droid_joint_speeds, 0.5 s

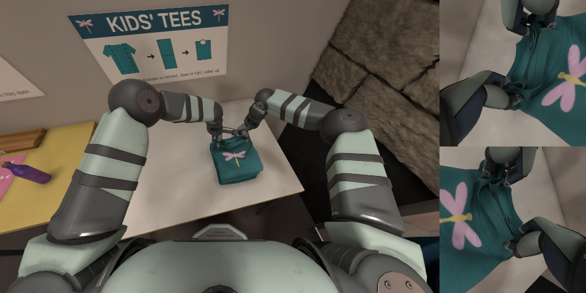R joints 96 21 72 73 64 -7 -74, 547 -126 92, -32 -25 -91, 72 56 -41, 2, tips 15 35 103, 13 51 105, 3 48 105, -10 45 103. L joints 115 -8 36 79 35 -22 -5, 519 9 93, -42 6 -90, -90 10 43, 2, tips 17 -33 104, 22 -50 106, 4 -47 105, -10 -42 102. Torso joints 754. Base. Head 0 56. Camera 126 -1 675, 56 0 -83, 0 -100 0

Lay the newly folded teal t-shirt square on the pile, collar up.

[-0.02, 0.09, 0.03, 0.10, -0.12, 0.09, 0.01, 0.89, -0.008, -0.055, 0.024, 0.003, 0.031, 0.011, -0.001, 0.018, 0.008, 0.000, 0.014, -0.002, 0.02, 0.02, 0.00, 0.07, -0.02, 0.17, 0.03, 0.88, -0.009, 0.065, 0.029, 0.001, -0.034, 0.015, -0.001, -0.022, 0.009, 0.000, -0.016, 0.000, 0.000, 0.000, 0.000, 0.000, 0.00, 0.00]
